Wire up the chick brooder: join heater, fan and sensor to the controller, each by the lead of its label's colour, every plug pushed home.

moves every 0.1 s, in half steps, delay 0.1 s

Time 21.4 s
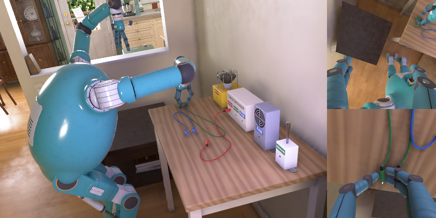C525 R510661611499600504410501457008t500488642i512514645m488514645e512593534 L435578643500600500550500413126t500575645i512426647m488426647e375551675

R500502500
Ri500503501
R500500500
hold
R500502500t500504500i500496500m500496500
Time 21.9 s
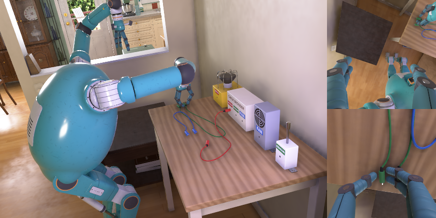C525 R510661611499600504410501457020t500481645i512518646m488518646e512593534 L435578643500600500550500413126t500575645i512426647m488426647e375551675

R499510502501500503500
R499512502501502503500i500495500m500496500
Rt500504500m500496500
Rt500504500i500496500m500496500
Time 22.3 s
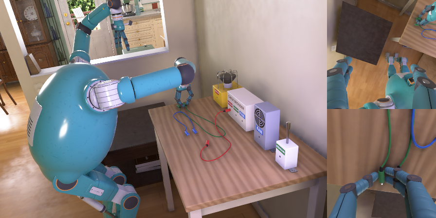C525 R510662611498600504409500458012t500485645i512514646m488514646e512594535 L435578643500600500550500413126t500575645i512426647m488426647e375551675

Rm500496500
Rt500499500i500496500m500501500
Rt500505498i500497499m500496498
Rt500516493i500489496m500488495
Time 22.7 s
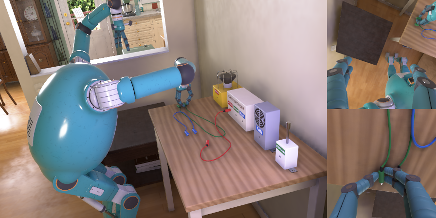C525 R510662611498600504409500458011t500485645i512513646m488513647e512594535 L435578643500600500550500413126t500575645i512426647m488426647e375551675

Rt500525487i500482492m500480491
Rt500526485i500481491m500479490
R500506500t500525486i500480491m500479490
R500494500
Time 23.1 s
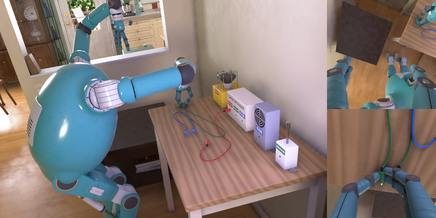C525 R510662611498600504409500458006t500489644i512512645m488512646e512594535 L435578643500600500550500413126t500575645i512426647m488426647e375551675

R500482500e500484500
R502466501t500520490i500483493m500482492e499474502
R500464500t500516493i500487495m500485494
R500478500
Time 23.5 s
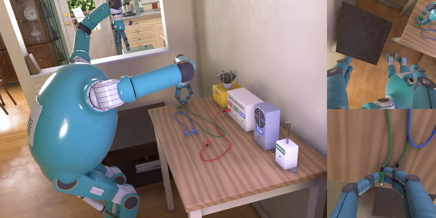C525 R510657611498600504409500458006t500489644i512512646m488511646e512591535 L435578643500600500550500413126t500575645i512426647m488426647e375551675

Rt500517492i500486494
hold
hold
R506492483500504500500
R512482463500510500500
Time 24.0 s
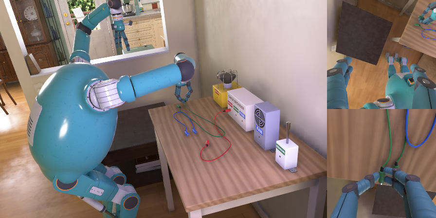C525 R510655611498600504409500458006t500488645i512512646m488511646e513589533 L435578643500600500550500413126t500575645i512426647m488426647e375551675

R518472442500516500500
R525468425500520500500
R529472412500524500500e518478412
R531482404500526500500e512478405
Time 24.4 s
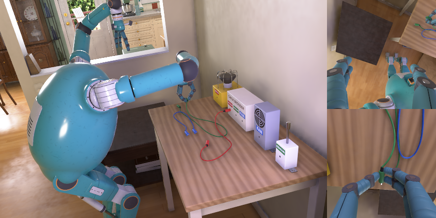C525 R514650599499600505405500468006t500488645i512512646m488511646e516586522 L435578643500600500550500413126t500575645i512426647m488426647e375551675

R533490400500526500500e507486403
R533498400499528502500e501490402
R533502400499528502500e495492405
R533502400500526500500e487490406
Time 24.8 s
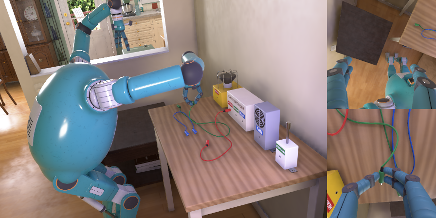C525 R522647575500600505400500491006t500488645i512512646m488511646e517582495 L435578643500600500550500413126t500575645i512426647m488426647e375551675

R533502400500526500500
R534502398499528502500
R533502400499528502500
R533502400500528500500
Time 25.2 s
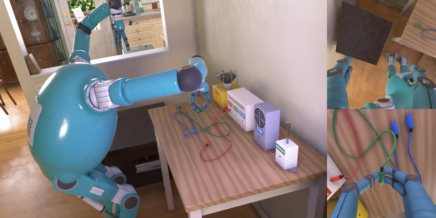C525 R530648553500600506401500512006t500488645i512512646m488511646e512581475 L435578643500600500550500413126t500575645i512426647m488426647e375551675

R534502398498528499500
R532502397498526499500
R532502397500526500500
R533502400500528500500
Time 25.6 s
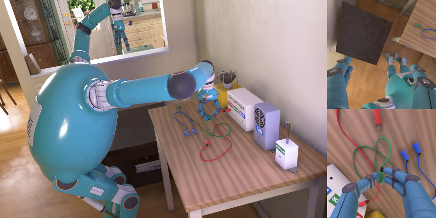C525 R537648530502600505405500532006t500488645i512512646m488511646e503579459 L435578643500600500550500413126t500575645i512426647m488426647e375551675

R533502400500528500500
R533502400498526499500
R534502398498528499500
R532502397500528500500
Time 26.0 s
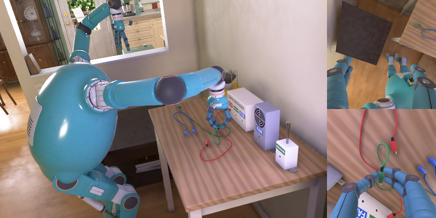C525 R545649508503600505414500551006t500488645i512512646m488511646e494577449 L435578643500600500550500413126t500575645i512426647m488426647e375551675

R531502399500526500500
R533502400498526499500
R534502398499528497500
R532502397501528498500
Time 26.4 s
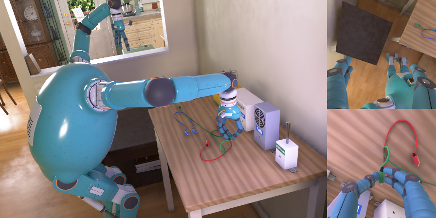C525 R552649486504600504427500568006t500488645i512512646m488511646e488575443 L435578643500600500550500413126t500575645i512426647m488426647e375551675

R531502399500528500500
R533504400498528499500
R537506409498528499500
R545506422498530499500
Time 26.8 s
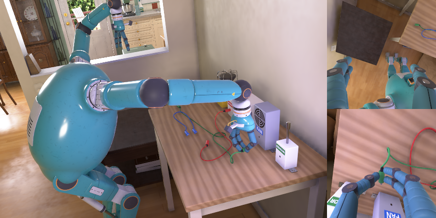C525 R560650464505600503443500582006t500488645i512512646m488511646e487575442 L435578643500600500550500413126t500575645i512426647m488426647e375551675

R550512454498532499500
R554514483500532500500e543522535
R547514500500526500500t500519490i500484493m500483492
R539508507499518497500t500516492i500486494m500485493
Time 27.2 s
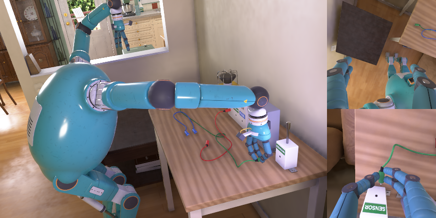C525 R571653455505600503464500593006t500488645i512512646m488511646e496580449 L435578643500600500550500413126t500575645i512426647m488426647e375551675

R519506503498510499500
hold
R501500503
hold
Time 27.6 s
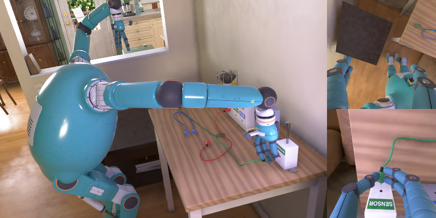C525 R574654456506600502470500595006t500488645i512512646m488511646e498581451 L435578643500600500550500413126t500575645i512426647m488426647e375551675

hold
R506500501
R513500502
R515502506
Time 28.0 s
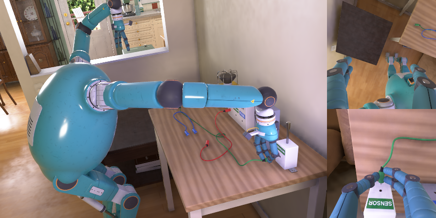C525 R576654456506600502470500595006t500488645i512512646m488511646e499582452 L435578643500600500550500413126t500575645i512426647m488426647e375551675

R515502506
R514500503
R513498502
R512500504
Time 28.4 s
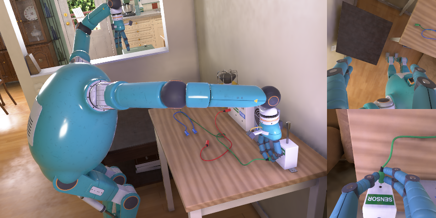C525 R579654457506600502470500595006t500488645i512512646m488511646e502584456 L435578643500600500550500413126t500575645i512426647m488426647e375551675

R510500503
R510500503
R509500500501500498500
R510500503t500518491i500485493m500484493
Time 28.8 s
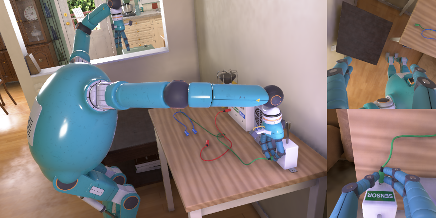C525 R581654458506600502470500595006t500488645i512512646m488511646e503585457 L435578643500600500550500413126t500575645i512426647m488426647e375551675

R510500503t500520490i500483492m500482492
Rt500523488i500481491m500480491
R507500504t500524487i500480490m500479490
hold
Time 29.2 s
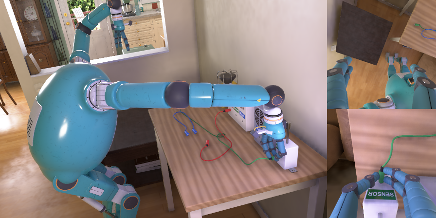C525 R581654458506600502470500595006t500488644i512512646m488511646e504586458 L435578643500600500550500413126t500575645i512426647m488426647e375551675

hold
R509500505t500526485i500478489m500478488
R512500504t500527484i500477488m500476487
R513500505i500476488
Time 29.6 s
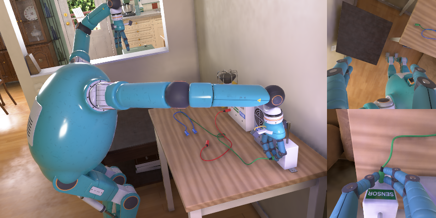C525 R582654458506600502470500595006t500488644i512512646m488511646e505586459 L435578643500600500550500413126t500575645i512426647m488426647e375551675

R513500505502498496500
R513500505
R515500506
hold
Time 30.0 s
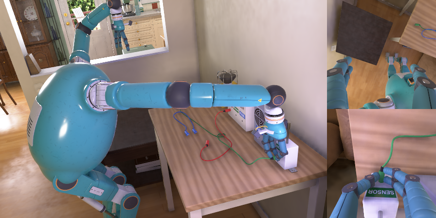C525 R583654458506600502469500595006t500489644i512512646m488511646e505587460 L435578643500600500550500413126t500575645i512426647m488426647e375551675

Rt500528482i500477488
R513500505500500496500
hold
hold
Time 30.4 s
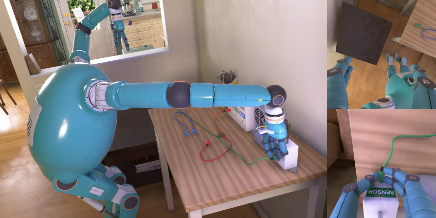C525 R583654458506600502469500595005t500489644i512512646m488511646e505587460 L435578643500600500550500413126t500575645i512426647m488426647e375551675

R511500505
R506500505501500498500
R503500504500500500500
R498500504
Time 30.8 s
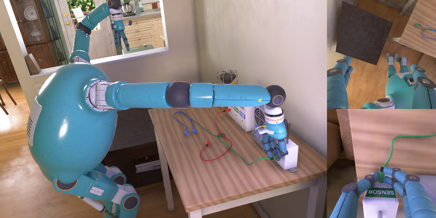C525 R582654458506600502469500595005t500489644i512512645m488511646e505586459 L435578643500600500550500413126t500575645i512426647m488426647e375551675

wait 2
Rt500522488i500483492m500482491
R501500503t500508497i500494498m500494498
Rt500499500i500501500m500501500
Rt500498500i500502500m500502500
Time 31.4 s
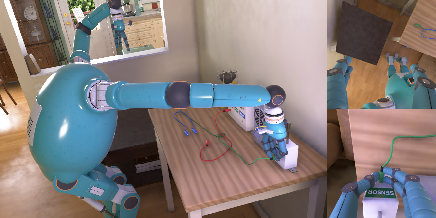C525 R582654458506600502469500595008t500487645i512513646m488512646e504586459 L435578643500600500550500413126t500575645i512426647m488426647e375551675

Rt500497500i500503500m500503500
Rt500497500i500504500m500504500
Rt500494500i500507500m500507500
Rt500493500i500505500
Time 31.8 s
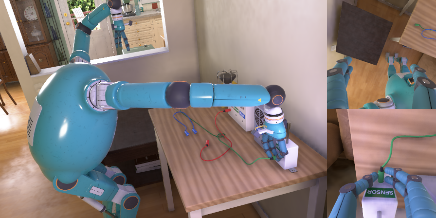C525 R582654458507600502469500595014t500484645i512516646m488515646e504586459 L435578643500600500550500413126t500575645i512426647m488426647e375551675

Rt500495501i500503501m500505500
Ri500501501
Ri500501501
hold
R498496499
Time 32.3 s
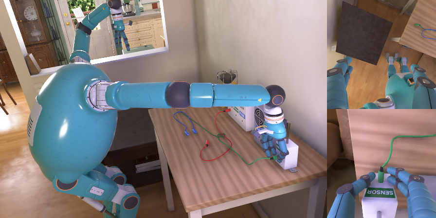C525 R582654458506600502469500595025t500478646i512520647m488520646e504586459 L435578643500600500550500413126t500575645i512426647m488426647e375551675

R495480497499502502500
R484462496499504502500
R462446494501518503500
R440440494501534503500
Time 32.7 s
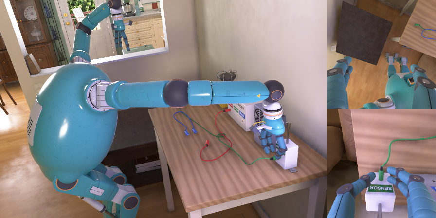C525 R578646457505600501475500597025t500478646i512520647m488520646e500581454 L435578643500600500550500413126t500575645i512426647m488426647e375551675

R428454517501544503500
R424476549500550504500
R429494574501550503500
R438506587501548503500
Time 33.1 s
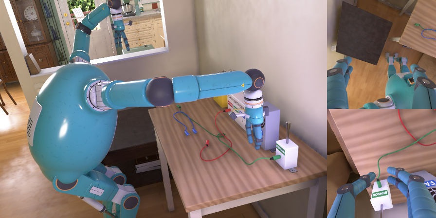C525 R562640466504600499510500599025t500478646i512520647m488520646e489575444 L435578643500600500550500413126t500575645i512426647m488426647e375551675

R441510593501546503500
R441512593502546501500
R440512595504546502500
R441512593504546502500
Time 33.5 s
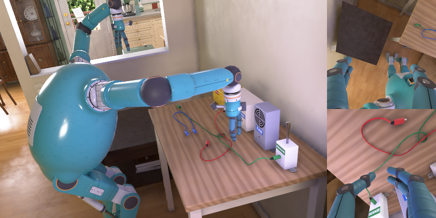C525 R550642484503600499540500592025t500478646i512520647m488520646e487574443 L435578643500600500550500413126t500575645i512426647m488426647e375551675

R441512593502546501500
R441512593502546501500
R440512595504546502500
R441512593504546502500e531502532
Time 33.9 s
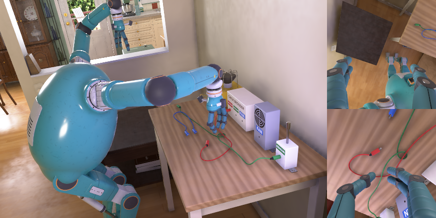C525 R537644504502600499568499573025t500478646i512520647m488520646e490575445 L435578643500600500550500413126t500575645i512426647m488426647e375551675

R442514592502546501500
R445516591502544501500
R448524579502540501500
R456526569502534501500
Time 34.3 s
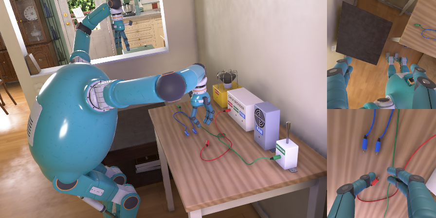C525 R523649526501600499590499544025t500478646i512520647m488520646e500577456 L435578643500600500550500413126t500575645i512426647m488426647e375551675

R465524556502528501500
R472520542502522501500
R486512522502512501500
R496502507
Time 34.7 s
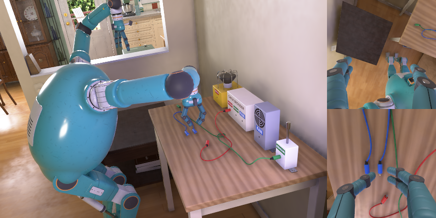C525 R517653535500600500596500529025t500478646i512520647m488520646e506579463 L435578643500600500550500413126t500575645i512426647m488426647e375551675

hold
hold
R496516500504502502500t500501500i500499500
R493532501508504502500t500506498i500495499m500496499
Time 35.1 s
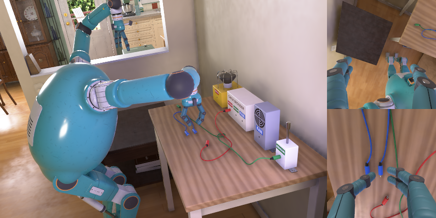C525 R516654535500600501596500528025t500478646i512520647m488520646e506579463 L435578643500600500550500413126t500575645i512426647m488426647e375551675

R496536500t500502500i500498500m500498500
R498530499502500501500t500508497i500494498m500494498
R500518500t500499500i500500501m500501500
Rt500499501i500501501m500500501
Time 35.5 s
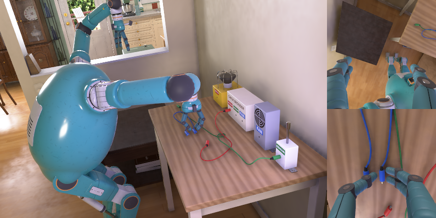C525 R516660535499600504596500527015t500484644i512516646m488517645e506581462 L435578643500600500550500413126t500575645i512426647m488426647e375551675

Ri500502501
Ri500501500
R501502498498500499500t500504500i500495500m500496500
R501510498492500498500t500505500i500494500m500494500e509496518
R498518499487500495500t500506500e516500531
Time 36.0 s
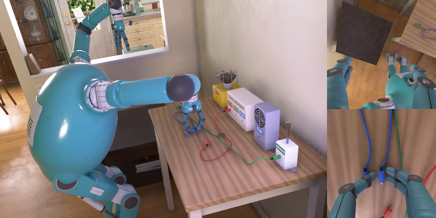C525 R516661535499600502596500527017t500483646i512516647m488517647e507581464 L435578643500600500550500413126t500575645i512426647m488426647e375551675

R499512502488500496500t500505500i500494500m500495500e514506525
Rt500501500i500494500m500494500
Rt500505498i500495498m500495498
Rt500516492i500488494m500488494
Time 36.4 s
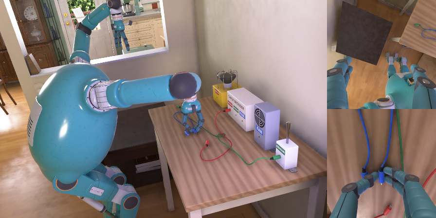C525 R516662535502600496596500527010t500485646i512512647m488513647e508581466 L435578643500600500550500413126t500575645i512426647m488426647e375551675

Rt500526486i500482491m500482491
Rt500528484i500480490m500480490
R501508498i500481491
hold
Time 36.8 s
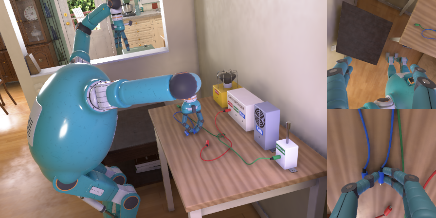C525 R516662535501600496596500527006t500488644i512510646m488511646e508582467 L435578643500600500550500413126t500575645i512426647m488426647e375551675

R501506498t500525486
R501496498
R499484497
R500468500t500523488i500483492m500482491
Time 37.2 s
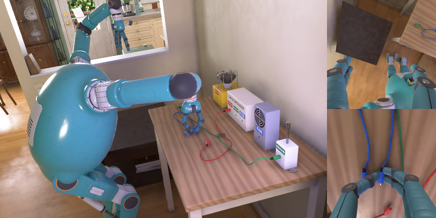C525 R516661535501600496596500527005t500488644i512510646m488511646e508581466 L435578643500600500550500413126t500575645i512426647m488426647e375551675

R499462502t500518492i500487495m500487494
R500476500
hold
R500500500i500486494m500486494
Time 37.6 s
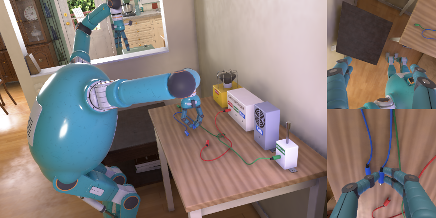C525 R516655535501600496596500527006t500488645i512511646m488511646e507579465 L435578643500600500550500413126t500575645i512426647m488426647e375551675

hold
R501498498500498500500
R510492489500490500500
R518486478500480500500
R530478464500468500500
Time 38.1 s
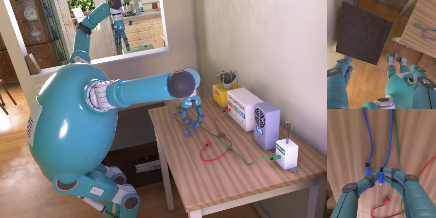C525 R517654533501600496595500533006t500488645i512511646m488511646e506579463 L435578643500600500550500413126t500575645i512426647m488426647e375551675

R540472453498460499500
R545474447498454499500
R548480441498450499500
R549488440498448499500
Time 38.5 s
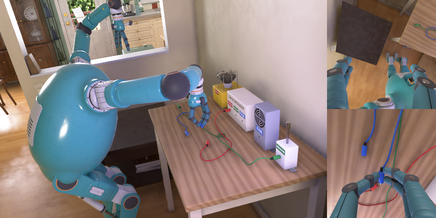C525 R526649523503600496580500560006t500488645i512511646m488511646e499577455 L435578643500600500550500413126t500575645i512426647m488426647e375551675

R549496440498448499500
R548502441498448499500
R548504441498446499500
R549506440500446500500
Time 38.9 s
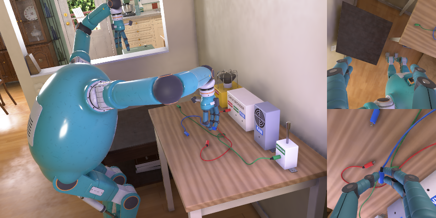C525 R537648510505600497550500586006t500488645i512511646m488511646e494576449 L435578643500600500550500413126t500575645i512426647m488426647e375551675

R549508440500448500500
R550506442498448499500
R551506445498448499500
R551508452498450499500
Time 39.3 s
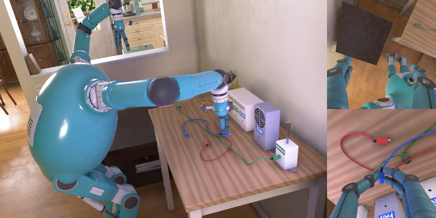C525 R548650497506600499513500599006t500488645i512511646m488511646e492577447 L435578643500600500550500413126t500575645i512426647m488426647e375551675

R553512462499452497500
R555514481501460498500e521504520
R553514498500468500500
R546510506498476499500
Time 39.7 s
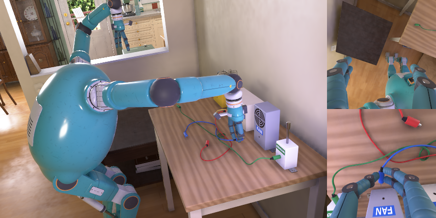C525 R560652491506600502481499598006t500488645i512511646m488511646e496578450 L435578643500600500550500413126t500575645i512426647m488426647e375551675

R533512506498482499500
R518506505
hold
hold
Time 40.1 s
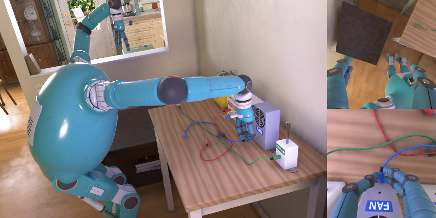C525 R566654492506600502470500596006t500488645i512511646m488511646e499579454 L435578643500600500550500413126t500575645i512426647m488426647e375551675

hold
R509500500
R518498500
R517498502
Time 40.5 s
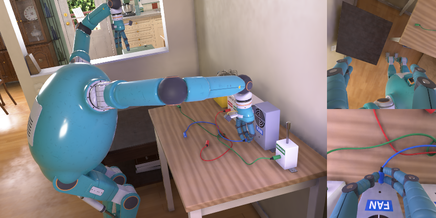C525 R567654492507600502471500596006t500488645i512511646m488511646e500580455 L435578643500600500550500413126t500575645i512426647m488426647e375551675

R515500501
R515500501
R514500503
R513500502
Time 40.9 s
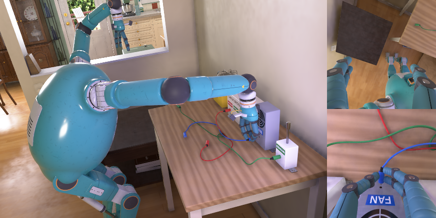C525 R570654492507600502471500596006t500488645i512511646m488511646e502581457 L435578643500600500550500413126t500575645i512426647m488426647e375551675

R511500501
R508500502
R508500502501500498500
R510500503t500520489i500483492m500484492
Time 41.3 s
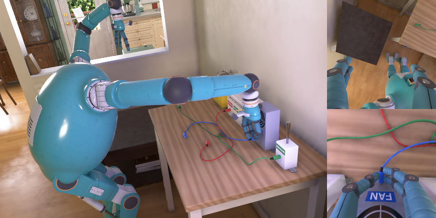C525 R572654493506600502471500596006t500488645i512511646m488511646e503582458 L435578643500600500550500413126t500575645i512426647m488426647e375551675

R510498503t500523488i500481491m500482492
R508498502t500525486i500479490m500480490
hold
hold
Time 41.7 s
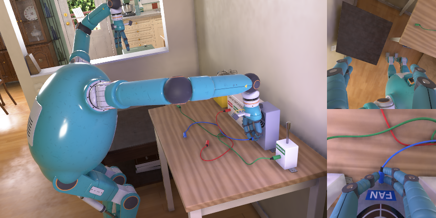C525 R573654493506600502471500596005t500488645i512511646m488511646e504582459 L435578643500600500550500413126t500575645i512426647m488426647e375551675

R510500503502500496500t500528483i500477488m500477488
R514500503i500476487
R516498504
R516498504t500528483m500476488
R516500504500500496500
